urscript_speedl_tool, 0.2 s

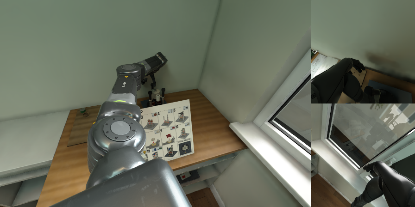R 498 177 -87, 0 100 0, 91 0 42, 96, tips 15 -12 123, 21 106 124, 4 106 125, -13 107 122, -28 104 102. L -59 477 780, 2 100 -1, 90 -2 -44, 78, tips 15 8 123, 24 -84 126, 6 -85 125, -10 -40 66, -21 -39 60. Base. Head 65 41. Camera 1485, 0 65 76, 100 0 0

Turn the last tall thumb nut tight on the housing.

speedl(in_tool([-0.006, 0.001, 0.001, 0.00, 0.01, 0.00]), a=5) # right
rq_move(0) # right
set_thumb([0.000, 0.000, 0.000]) # right
set_index([0.000, 0.000, 0.000]) # right
set_middle([0.000, 0.000, 0.000]) # right
set_ring([0.000, 0.000, 0.000]) # right
set_little([0.000, 0.000, 0.000]) # right
speedl(in_tool([0.051, 0.045, -0.001, 0.00, 0.00, 0.00]), a=5) # left
rq_move(106) # left
set_thumb([-0.010, -0.022, -0.001]) # left
set_index([0.000, 0.000, 0.000]) # left
set_middle([0.000, 0.000, 0.000]) # left
set_ring([0.000, 0.000, 0.000]) # left
set_little([0.000, 0.000, 0.000]) # left
set_base([-0.001, -0.001, 0.01])
set_head([0.00, 0.00])
